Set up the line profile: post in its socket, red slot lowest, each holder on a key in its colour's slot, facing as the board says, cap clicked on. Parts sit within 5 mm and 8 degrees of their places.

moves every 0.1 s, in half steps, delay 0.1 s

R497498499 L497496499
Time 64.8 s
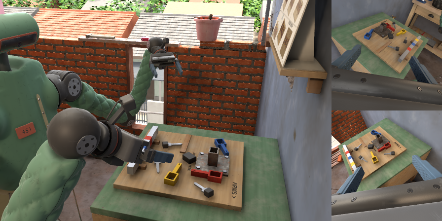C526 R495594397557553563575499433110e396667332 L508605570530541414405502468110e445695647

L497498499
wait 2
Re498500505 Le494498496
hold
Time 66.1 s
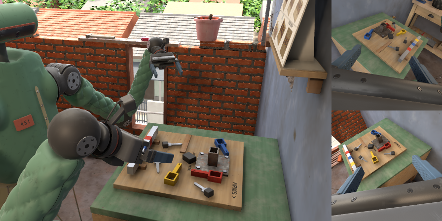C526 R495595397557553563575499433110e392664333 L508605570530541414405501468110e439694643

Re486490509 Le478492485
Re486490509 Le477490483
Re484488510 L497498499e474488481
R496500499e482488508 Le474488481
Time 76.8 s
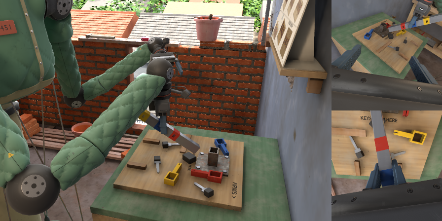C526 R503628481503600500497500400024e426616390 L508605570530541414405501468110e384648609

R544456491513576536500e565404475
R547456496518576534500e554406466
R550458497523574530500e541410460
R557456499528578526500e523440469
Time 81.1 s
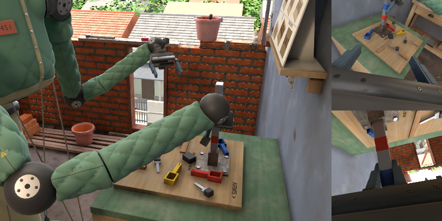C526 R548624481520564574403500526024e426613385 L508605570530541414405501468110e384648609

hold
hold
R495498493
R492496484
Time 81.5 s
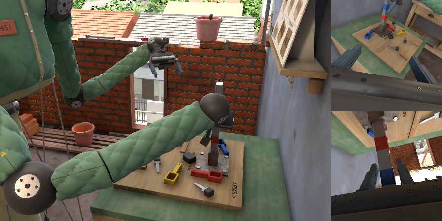C526 R548624481520564574403500526042e426613385 L508605570530541414405501468110e384648609

R489500462500494500500
R487510439498488501503
R485528416496474499500
R485542408494460500500
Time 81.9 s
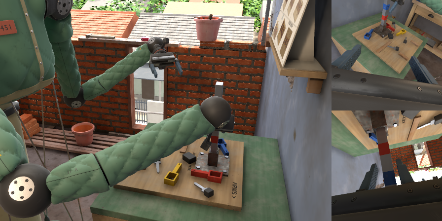C526 R547625473516565574402500522042e424612381 L508605570530541414405501468110e384648609

R485550402492448501500
R483548404489442500500
R482546405489440498500
R481542403489438498500e552450516
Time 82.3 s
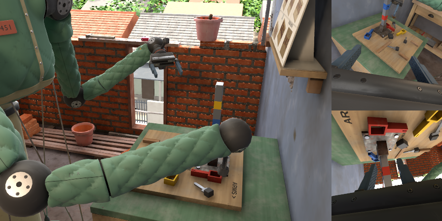C526 R544635454491569572401500488045e428605377 L508605570530541414405501468110e384648609

R480542412490442497500
R479542433492452496500
R480538456494466496500
R487528481495484498500
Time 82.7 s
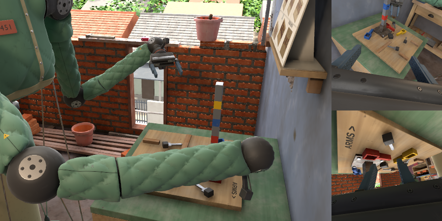C526 R540645436466573559414500450045e435597377 L508605570530541414405501468110e384648609

R492518496497494499500
hold
hold
hold
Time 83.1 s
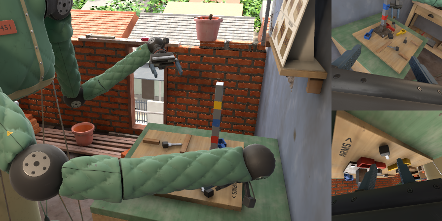C526 R539649434462575555418500443045e436596378 L508605570530541414405501468110e384648609

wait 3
R494504502
R493514505
R490530508
R489538510
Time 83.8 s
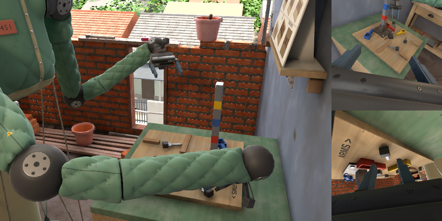C526 R539651435462575555418500443045e435597378 L508605570530541414405501468110e384648609

R489538510
R493528509500500500500
R494518506
R493510505
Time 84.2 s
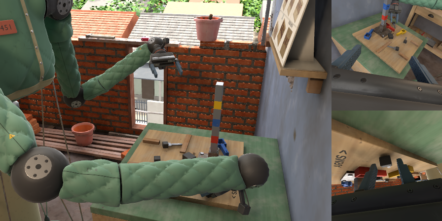C526 R537659437462575555418500443045e435600381 L508605570530541414405501468110e384648609

hold
hold
R497496499500500500460
R497498499500500500460
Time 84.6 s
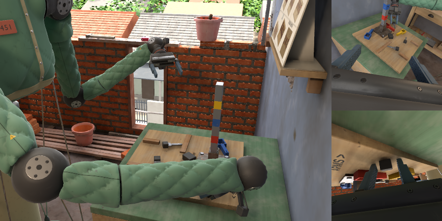C526 R537660437462575555418500443045e434600381 L508605570530541414405501468110e384648609

R498498501500500500460
R498496501500500500465
R497496499
hold
hold
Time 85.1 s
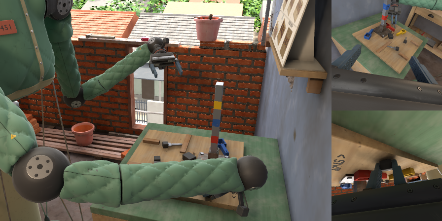C526 R537660437462575555418500443023e435600381 L508605570530541414405501468110e384648609

hold
R496488499
R496474499
R492452501
R485434501500498500500
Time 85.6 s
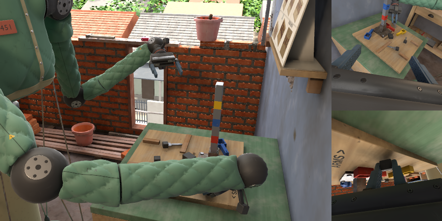C526 R537657437462575554418500443023e434600380 L508605570530541414405501468110e384648609

R473410503500490500500
R460396508502480499500e511452464
R444386511503464501500e526410448
R432390511503448501500e542374445
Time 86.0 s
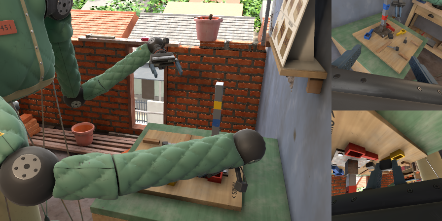C526 R531639439457575551424500435023e433595373 L508605570530541414405501468110e384648609

R426400513501434504500e553360464
R426412513501428504500e557364487
R429424514501420504500e564358507
R433434513501418504500e567346521
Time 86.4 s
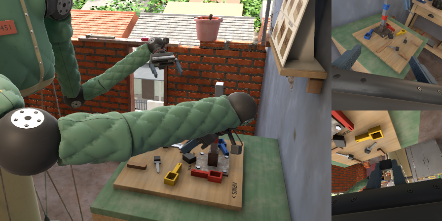C526 R516620442438574526462500408023e441569363 L508605570530541414405501468110e384648609

R441446514501416504500e570338541
R445452513499414504500e567332557
R452462515499412503500e566332581 Le516504503
R459468516499414503500e556336595
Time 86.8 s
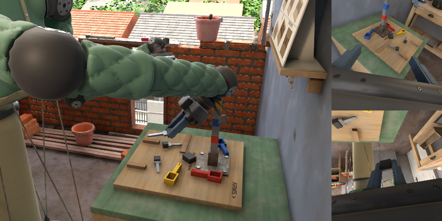C526 R504611445432572486520500402023e453535368 L508605570530541414405501468110e384649609

R466472518499412503500e551346609
R470480517499414503500e537398595
R477488519498414501500e525444572
R483492523498412501500e519462561
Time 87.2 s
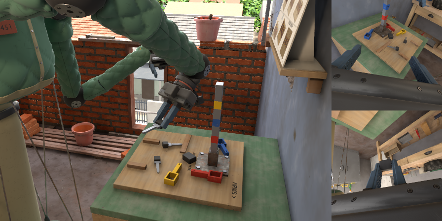C526 R498606449452571448574500433023e461505385 L508605570530541414405501468110e384648609

R488496525496414501500
R493500530496414501500
R498506537498416501500
R501512540498414501500
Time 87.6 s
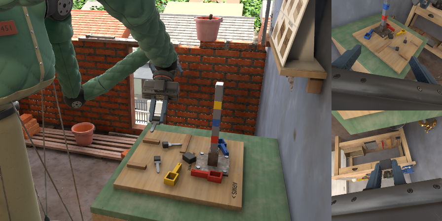C526 R496606455492569428599500489023e464496396 L508605570530541414405501468110e384649609

R506518542497414499500e511488537
R513522544497414499500e509498526
R519530548499414498500e508498529
R525536553499416498500
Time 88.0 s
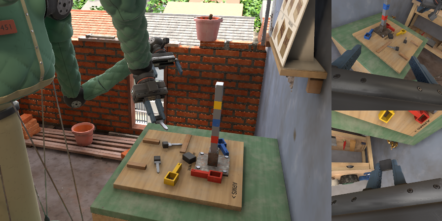C526 R499611464536568436587501549023e466492403 L508605570530541414405501468110e384648609

R533542558499416498500
R543550561499418498500
R560560562501428497500
R575568556501442497500e514574493
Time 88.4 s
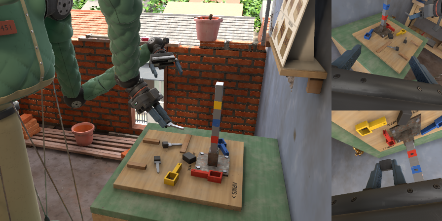C526 R507621476566567466545501589023e467491409 L508605570530541414405501468110e384648609

R583560539501466497500e514586485
R580546517
R563524505
R538508499
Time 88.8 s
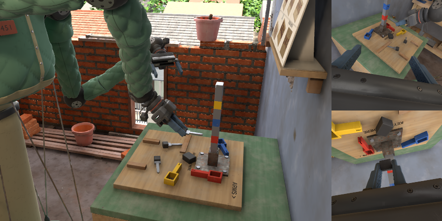C526 R523633484573566481525500597023e470504408 L508605570530541414405501468110e384648609

R518498496
hold
R499498496
hold
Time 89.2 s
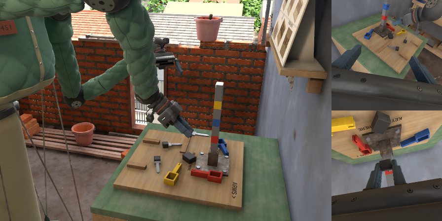C526 R527633484573566481525500597023e470505409 L508605570530541414405501468110e384648609

hold
hold
R499496498
R501496497
R505496496
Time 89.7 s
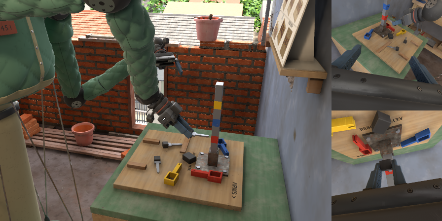C526 R527634483573566481526500597023e470505409 L508605570530541414405501468110e384648609

R508496497
R509496497
R509496497
R509498495
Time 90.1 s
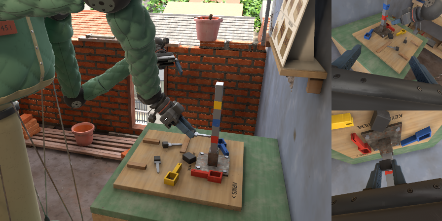C526 R529634483573566481526500597023e470505409 L508605570530541414405501468110e384648609

R509498495
R507496495
R508496497
R509496497
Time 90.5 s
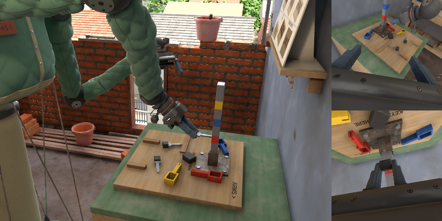C526 R531634482573566481526500597023e470505408 L508605570530541414405501468110e384648609

R509498497
R509498495
R509496495
R509496495
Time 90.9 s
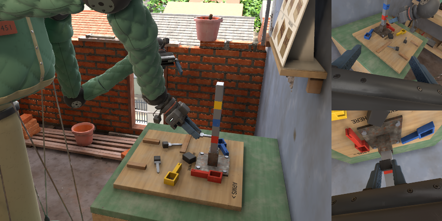C526 R534634482573566481526500597023e470506408 L508605570530541414405501468110e384648609

R509496497
R508498497e503514501
R508498497e501524491
R509496495e500526487
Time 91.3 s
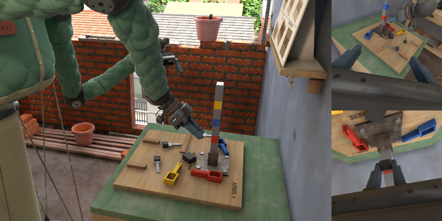C526 R537634481573566481526500597023e470506408 L508605570530541414405501468110e384648609

R509496495e499528485
R509496495e499528485
R509498497
R509498497
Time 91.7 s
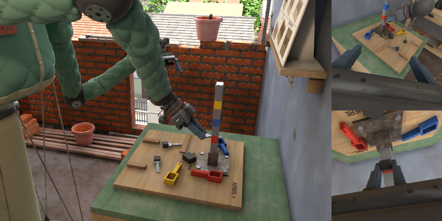C526 R539633480573566481526500597023e469510404 L508605570530541414405501468110e384648609

R508496497
R501496497
hold
hold
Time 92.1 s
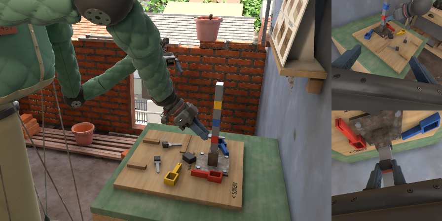C526 R541634480573566481526500597023e469511403 L508605570530541414405501468110e384648609

hold
R497498499500500500519
hold
hold
hold
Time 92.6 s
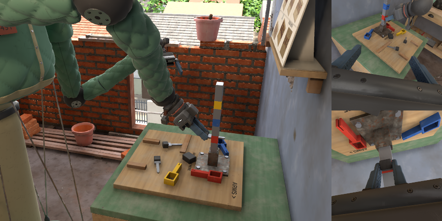C526 R541634480573566481526500597036e469511403 L508605570530541414405501468110e384648609

R497496499
hold
R494494500
R487492500
R475488502500500500495
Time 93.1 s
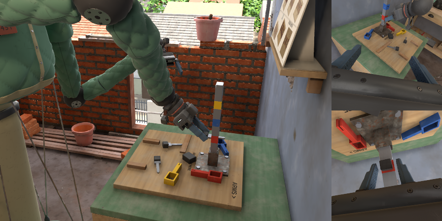C526 R540633480573566481526500597042e469511403 L508605570530541414405501468110e384648609

R458484506
R443490501500500500487
R434514481501500502500
R449540456502502506493
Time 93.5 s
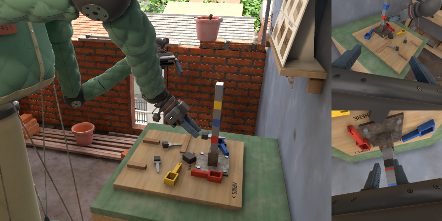C526 R531632480573566481526500597029e469509402 L508605570530541414405501468110e384648609

R481562434503504508500
R512566426501506510500
R525556428502506512500e487548458
R524534447503504509500e483554451 Le510500503
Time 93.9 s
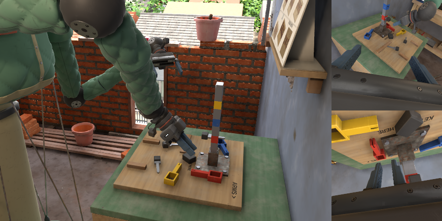C526 R529645467568571480529500596022e466515394 L508605570530541414405501468110e384648609

R517520464e485546463
R509516482501502504500e496530489 Le517512505
R505498496
R499496498
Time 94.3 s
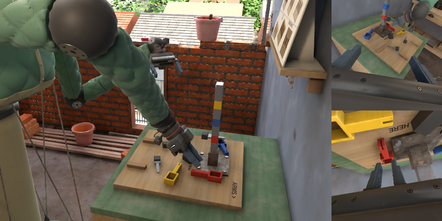C526 R533649461564574479530500595022e463523386 L508605570530541414405501468110e384649610

hold
hold
R501506497
R505516496
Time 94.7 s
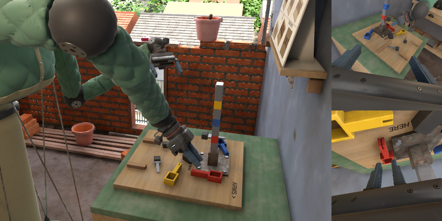C526 R533649461564574479531500595022e463522386 L508605570530541414405501468110e384648609

R509528497
R511536496
R511536494
R509532495
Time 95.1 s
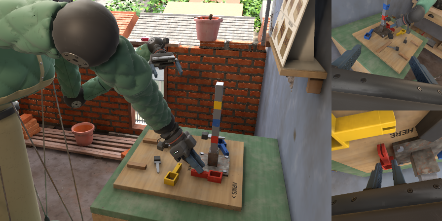C526 R536656460564574479531500595022e464527387 L508605570530541414405501468110e384648609

R505520496
R501510497
hold
R497498499
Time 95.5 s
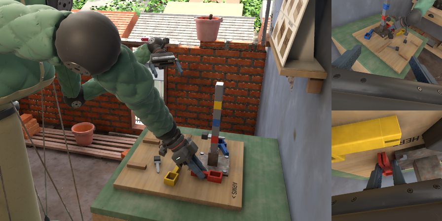C526 R537660459564574479531500595022e464531388 L508605570530541414405501468110e384648609

R497498499499500498478
hold
hold
hold
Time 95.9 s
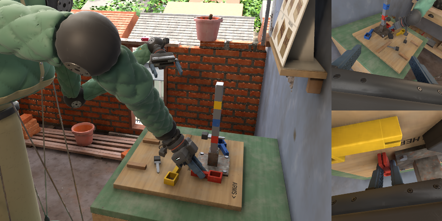C526 R537660459564573479530500595014e464532388 L508605570530541414405501468110e384648609

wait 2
R496484499
R496468499502502499500
R492440501502508499500
R487418500500516500500e504448505 Le509500501
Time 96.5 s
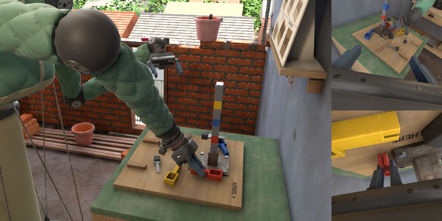C526 R537658459565573479531500595014e464530387 L508605570530541414405501468110e384648609

R481394500498532501500
R472384504500546500500
R465384504500556500500
R465388502500564500500
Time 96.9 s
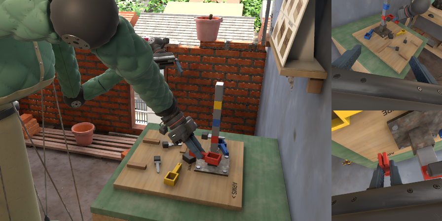C526 R534638460559574466550500587014e464517387 L508605570530541414405501468110e384648609

R465394502498572501500
R464398500498578501500
R465408502500578500500
R465412504500582500500e513488538
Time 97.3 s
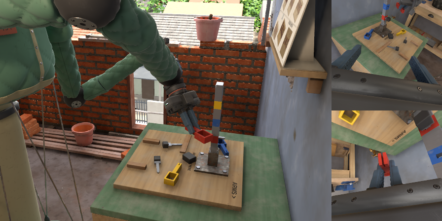C526 R527616460536574443585500553014e465510391 L508605570530541414405501468110e384648609

R466420506498582501500e514448559
R468422507498584501500e512422572
R472424510500586500500e506420566
R474432509500586500500e502438554
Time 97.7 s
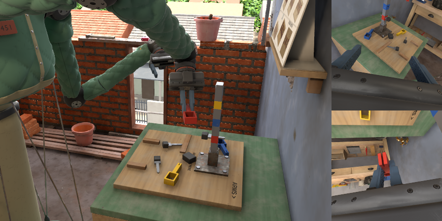C526 R521600461499573432600500498014e467500400 L508605570530541414405501468110e384648609

R478436510500586500500e501458538
R482442510500586500500e501486515
R489446510502586499500e499506492
R491450510500586500500
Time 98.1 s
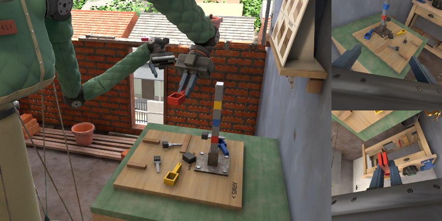C526 R516587464460574445581500441014e466489406 L508605570530541414405501468110e384648609

R494454513500584500500
R498458513500584500500
R503462514500584500500e491510467
R507464513500584500500e486506460
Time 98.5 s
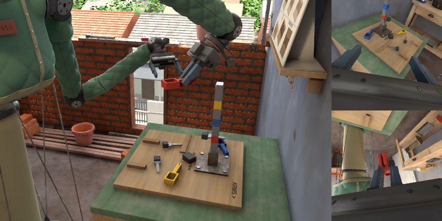C526 R516578467436574478531500405014e463489398 L508605570530541414405501468110e384648609

R513468514500584500500e483514451
R518472510502584499500e481522441
R524478509502584499500
R528482507500586500500
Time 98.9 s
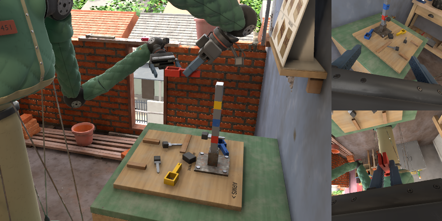C526 R519572470435574518472499404014e458489386 L508605570530541414405501468110e384648609

R532486508500586500500
R537488504499586498500
R542494500499584498500e469486460
R548502498501586497500e472480469
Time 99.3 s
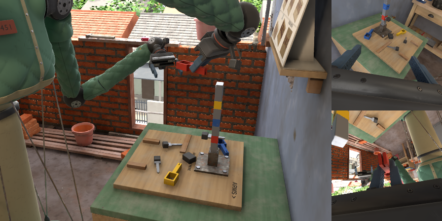C526 R526569471457574552422499438014e450487373 L508605570530541414405501468110e384648609

R554512496501586497500
R556518491499584498500
R551528489499572498500
R547536488499562498500
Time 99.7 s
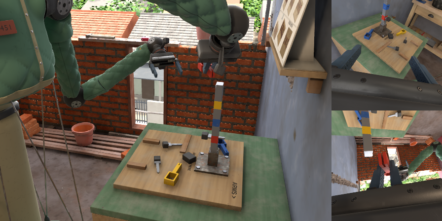C526 R538571471495574567400499493014e444480367 L508605570530541414405501468110e384648609

R529538492499540498500
R513530495499520498500
R501516497
hold
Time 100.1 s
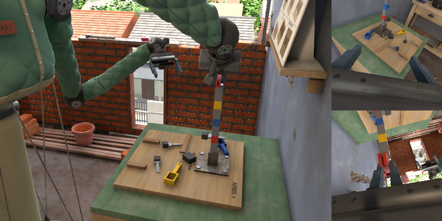C526 R545578469516574566403499525014e443477368 L508605570530541414405501468110e384648609

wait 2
R496498499
hold
R496498499
hold
